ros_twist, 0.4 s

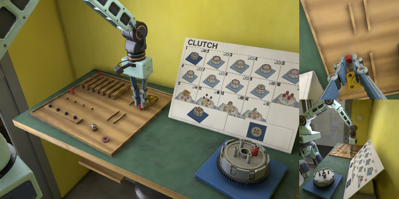R 585 93 46, 0 0 -100, -17 99 0, 16. Base. Camera 8 -545 610, 59 60 -54, 69 -72 -6

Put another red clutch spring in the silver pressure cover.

twist: {linear: {x: -0.001, y: -0.005, z: 0.073}, angular: {x: 0.00, y: 0.00, z: -0.01}}
gripper: {position: 0.010}
cmd_vel: {linear: {x: 0.000, y: 0.000}, angular: {z: 0.000}}
